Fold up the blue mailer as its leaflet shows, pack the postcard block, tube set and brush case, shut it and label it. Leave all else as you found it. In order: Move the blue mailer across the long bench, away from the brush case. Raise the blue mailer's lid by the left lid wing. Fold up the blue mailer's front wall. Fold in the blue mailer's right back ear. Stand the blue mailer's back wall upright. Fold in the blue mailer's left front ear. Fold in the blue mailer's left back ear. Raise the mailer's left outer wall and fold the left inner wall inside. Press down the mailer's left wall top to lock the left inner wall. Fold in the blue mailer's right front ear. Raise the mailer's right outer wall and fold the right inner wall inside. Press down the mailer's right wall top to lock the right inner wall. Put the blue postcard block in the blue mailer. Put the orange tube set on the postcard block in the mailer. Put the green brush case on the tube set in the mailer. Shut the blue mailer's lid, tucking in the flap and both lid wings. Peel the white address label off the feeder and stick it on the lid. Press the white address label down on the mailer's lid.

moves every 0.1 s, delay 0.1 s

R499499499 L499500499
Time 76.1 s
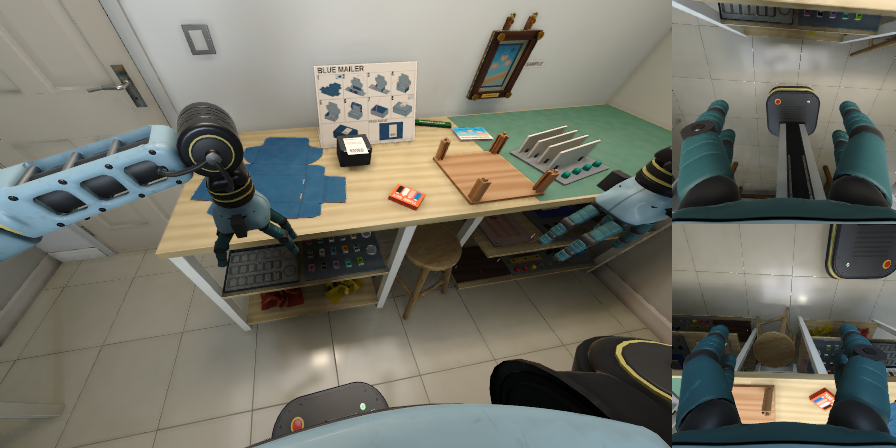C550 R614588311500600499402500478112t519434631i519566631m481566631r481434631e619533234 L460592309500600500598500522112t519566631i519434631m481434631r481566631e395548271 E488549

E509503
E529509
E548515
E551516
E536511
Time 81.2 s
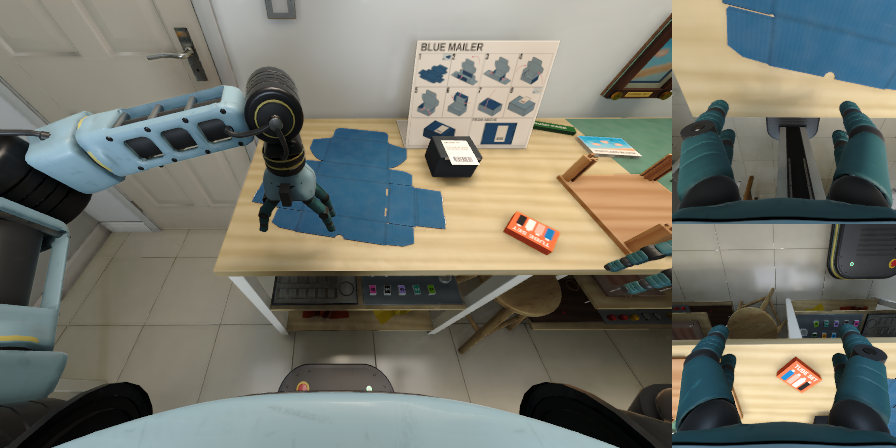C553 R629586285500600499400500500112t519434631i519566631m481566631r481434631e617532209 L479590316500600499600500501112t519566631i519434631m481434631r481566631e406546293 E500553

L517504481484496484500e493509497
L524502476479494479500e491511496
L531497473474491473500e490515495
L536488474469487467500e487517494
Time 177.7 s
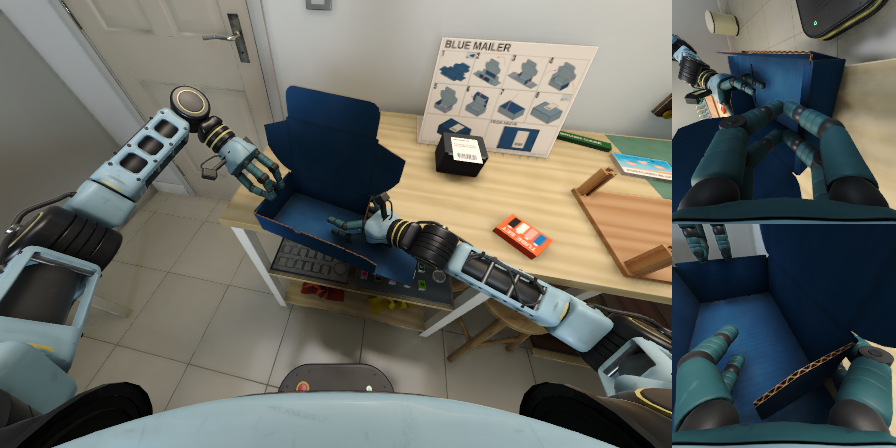C553 R506612338433535566570500572095t519444631i519556631m481557631r481445631e605595257 L460596343566569471437572528000t518505631i519493632m481492631r481504631e402571287 E500553

L500515500t500484491i500528483m500526485r500476485
Rr500494498 L500514500t500477484i500541469m500539471r500466472
Lt500478484i500542467m500540469r500467472
hold
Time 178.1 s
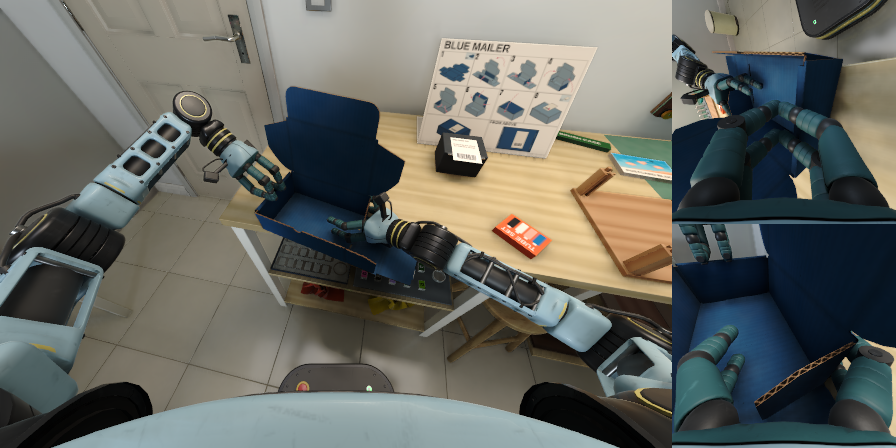C553 R506612338433534566570500571096t519444631i519556631m481557631r481445631e605596258 L460598344566569471437572529000t518499628i519491632m481490632r481499629e402572288 E500553

Rr500493499 Lt500481487
Rr500493499 Lr500471475
hold
Lr500471476
Rr500492498
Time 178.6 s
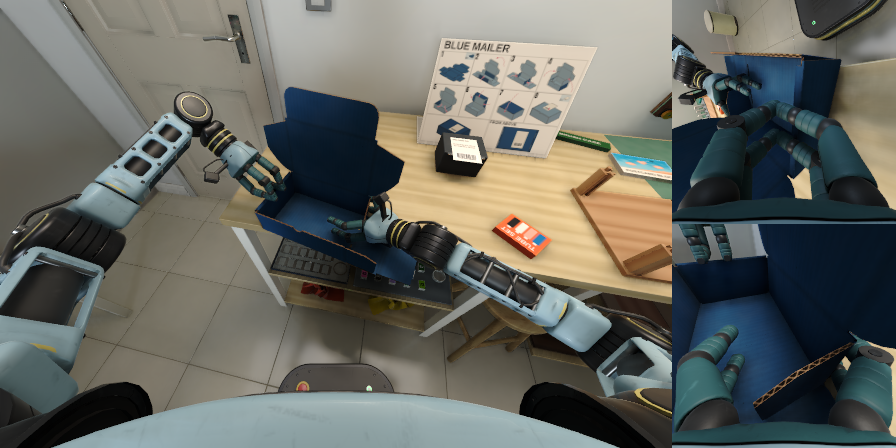C553 R506612338433534566570500571096t519444631i519556631m481557631r481445631e605596258 L460599344565570471436572528000t518498627i519490633m481490632r481497627e402572288 E500553

L501505499
L501500498
R500503500 L502497498
R500496499r500492498
R509491493502498497500 L501498498
R524489484502493497500
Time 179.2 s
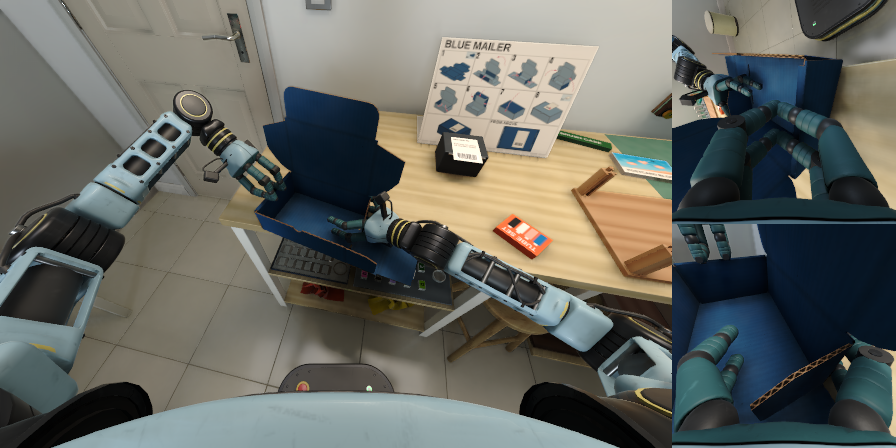C553 R506611338433535566570500571095t519444631i519556631m481557631r481443631e606595257 L460598343565570470436572528000t518499628i519491632m481490632r481497627e402572287 E500553

R536489475501488498500r500501500
R539491470501485499500r500505501
R537491470500485500500t500505500i500495500m500496500r500508502
R532486475500488500500t500512500i500488500m500489500r500515501
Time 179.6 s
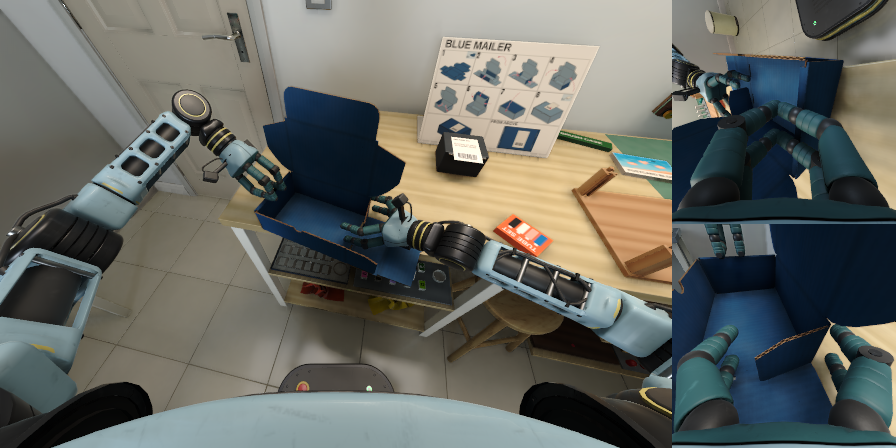C553 R515608331427536559562497579095t519444631i519556631m481557631r481440630e616581253 L460598343566570471436572528000t518499628i519491632m481490632r481497627e401572287 E500553

R529481483500492500500t500512500i500488500m500489500r500514501e517445485 Lt501484490i500537474m500535476r500477482
R524476487500494501500t500512500i500488500m500489500r500512500 Lt501490493i500529482m500527483r500484489
R520473490501494500500t500512500i500488500m500489500r500512500 L500493499t500496497i500519490m500517491r500493495
R517470490503491499500t500512500i500488500m500489500r500511500 L501482498t500502500i500509496m500507496r500502500
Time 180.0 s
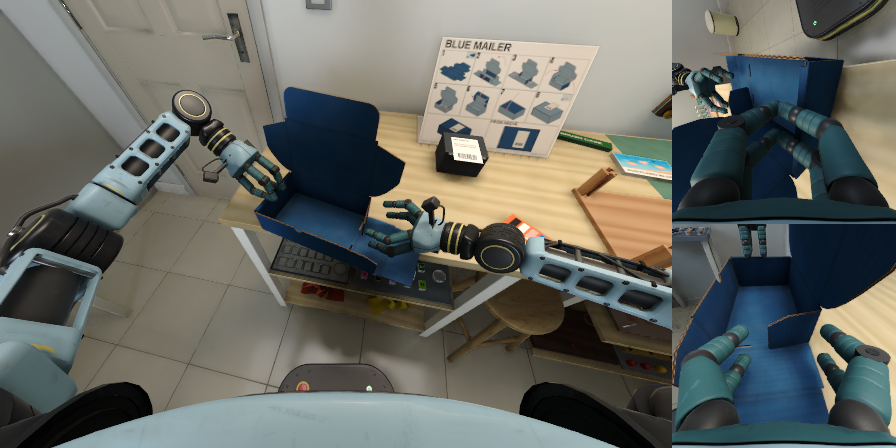C553 R524604324421536550553497585074t519456631i519546631m481547631r481453631e623562248 L460598343566570471436572528000t518500628i519491632m481490632r481498627e401572287 E500553

R514472493506488497500t500512500i500488500m500489500r500512500 L502476497501497502500t500507502i500502499m500501499r500507502
R510478496508485494500t500512500i500488500m500489500r500512500 L501479495502492507500t500529507i500478505m500478505r500530508e490488497
R506485499511484492500t500512500i500488500m500488500r500512500 L500485494503487512500t500550505i500450503m500452503r500553505
R503490501512483491500t500512500i500488500m500488500r500512500 L500490493504484514500t500553500i500444499m500447499r500559500
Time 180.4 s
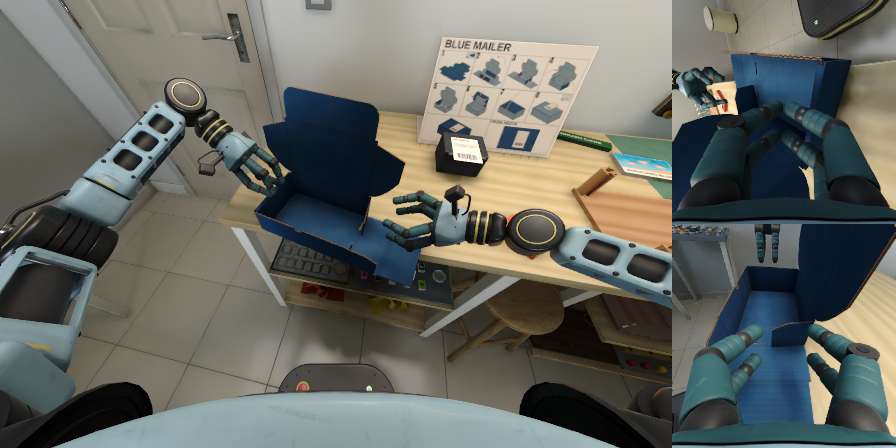C553 R530595322417537542542491590042t519472631i519531631m481533632r481467631e625557242 L461592342565571473434570527007t518512632i519489633m481486633r481508631e400569287 E500553

R503493502512483491500t500505500i500488500m500487500r500513500 L500491493504483515500t500537495i500460495m500462495r500542496
R502494503512482490500t500505500i500494500m500488500r500512500 L499495493503483515500t501531492i500481494
R501494503512482490500t500504500i500494500m500493500r500506500 L500496493503483515500t501523491m500494497r500507497
R502494502513482490500t500503499i500495498m500495498r500504498 L502493494503483515500t500505497i500498498
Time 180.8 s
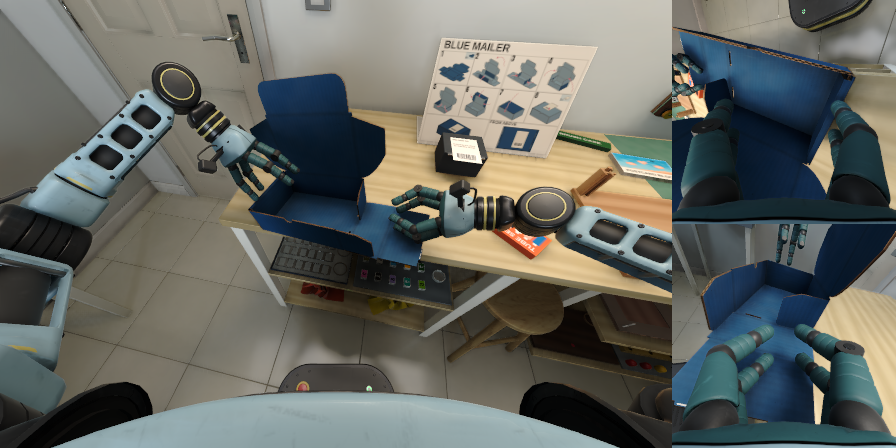C553 R531592322414541531522475594019t519482631i519518631m481519632r481482631e624558245 L461589341555583488419556516110t518563632i519436633m481436633r481564632e395566284 E500553

R503494501513483490500t500510496i500483494m500485494r500515494 L507493493502483515500t500496501i500500499
R504494502513483490500t500501500i500499500m500498500r500502500 L512496494500483515500
R503494502512483489500 L517498495498483515500t500496502r500499500
R502493503512482489500t500496502 L520500496497483516500t500497501m500501499
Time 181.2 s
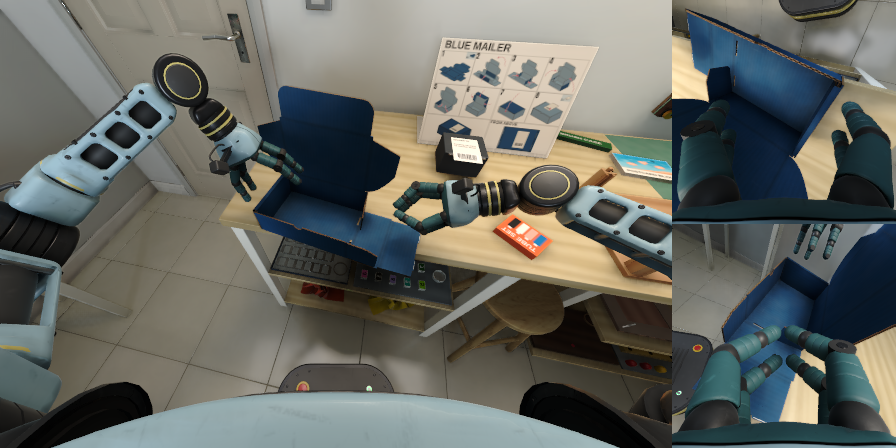C553 R532590323414547520499460592001t519490629i519508628m481509629r481491629e623559249 L462587339541591499409541500112t518567630i519435631m481435632r481565631e394563284 E500553

R502494502512483490500r500497501 L521500496497483516500i500501500
R502493502512482490500 L522501495497483516500m500501500
R502493501512483490500 L522500495497483516500
R502493502513483490500 L522500495497483516500
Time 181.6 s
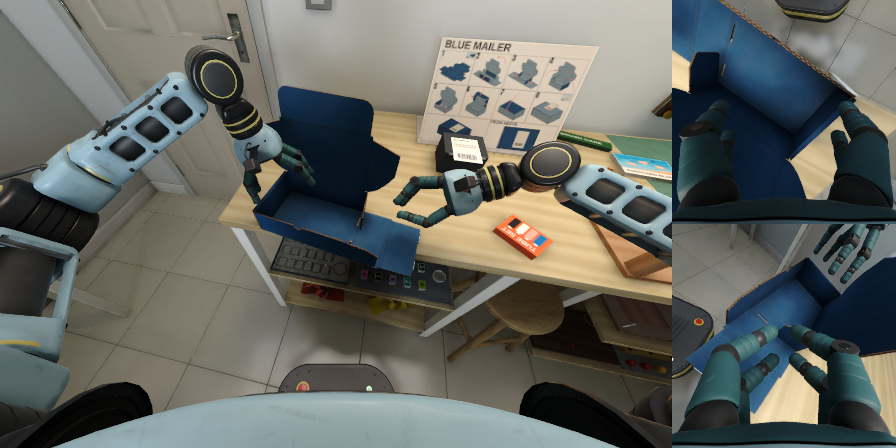C553 R533589323417555510476449583011t519486631i519514631m481513631r481487631e622561254 L469588338524597502405524480111t518564631i519436631m481436631r481564631e401559289 E500553

R502494502513483490500 L522501495497483516500e532483517
R502494502513482490500e496502512 L522501495497483515500e534478515
R501495501510485491500 L518501496498486513500e528480511
R500496500 L511500497e519486507
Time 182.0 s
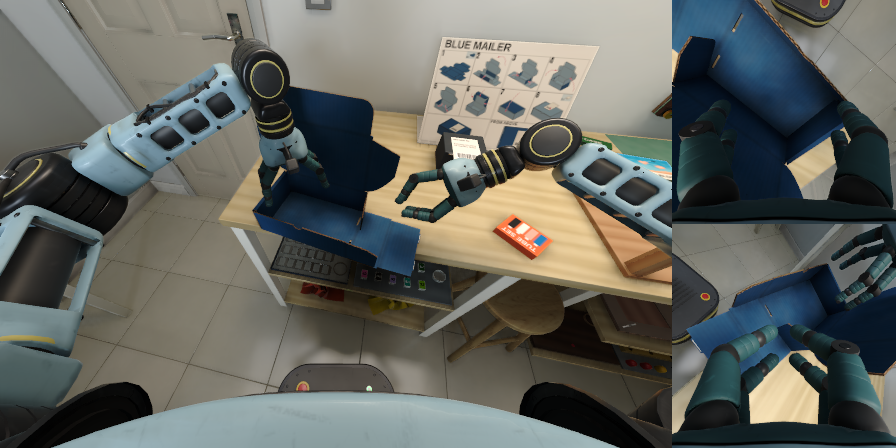C553 R534587324422563503455442568011t519486631i519514631m481513631r481486631e619561260 L476588337505600501408505461111t518564631i519436631m481436631r481564631e412554295 E500553

hold
R499498499501499499500
R499499499
hold
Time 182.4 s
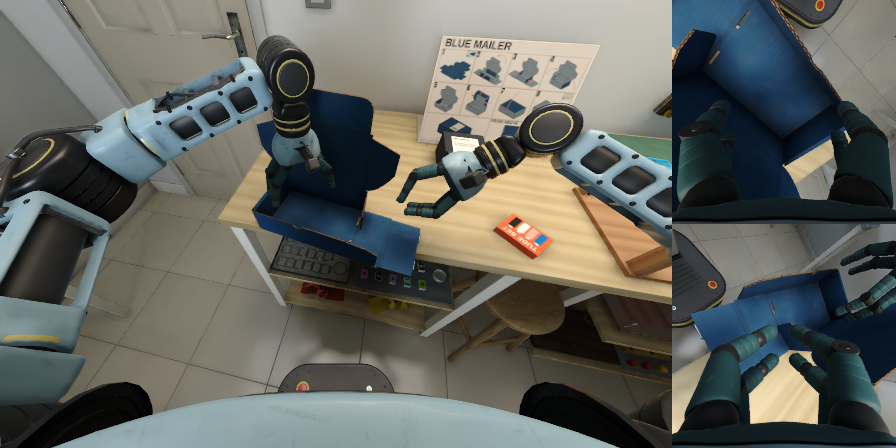C553 R534585324425567500447441561011t519486631i519514631m481513631r481486631e618561262 L479587336498600500411498455111t518564631i519436631m481436631r481564631e416550297 E500553

hold
hold
L499499498
hold
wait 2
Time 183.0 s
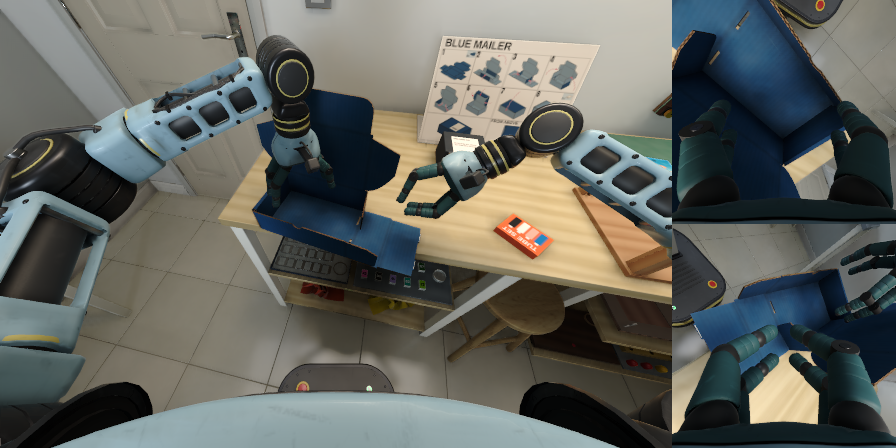C553 R534585324425567500447441561011t519486631i519514631m481513631r481486631e618561262 L479587336498600500411498455111t518564631i519436631m481436631r481564631e416550297 E500553

hold
B500503496
B498513484
B497528468
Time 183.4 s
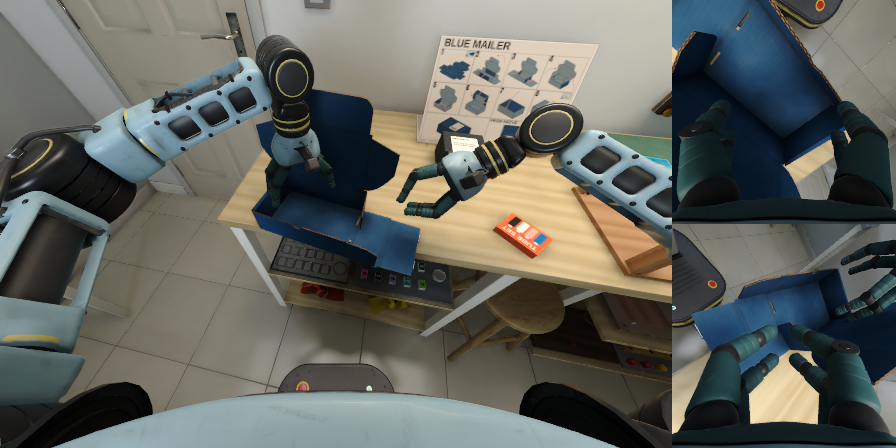C553 R534585324425567500447441561011t519486631i519514631m481513631r481486631e618561262 L478587336498600500411498455111t518564631i519436631m481436631r481564631e416550297 E500553

B496542453
B496553442
B495559435
B496561433
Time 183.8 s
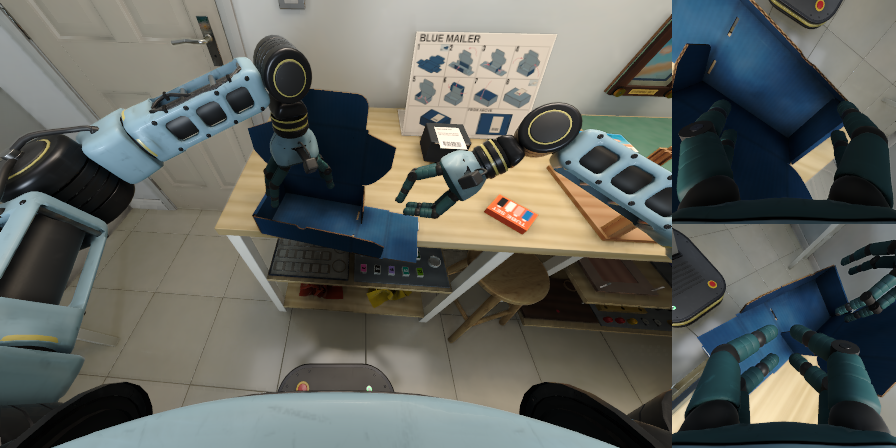C553 R533585324426567500447441561011t519486631i519514631m481513631r481486631e620561266 L478587336498600500411498455111t518564631i519436631m481436631r481564631e416550295 E500553

B496558435
B496552441
B496542452
B497529467
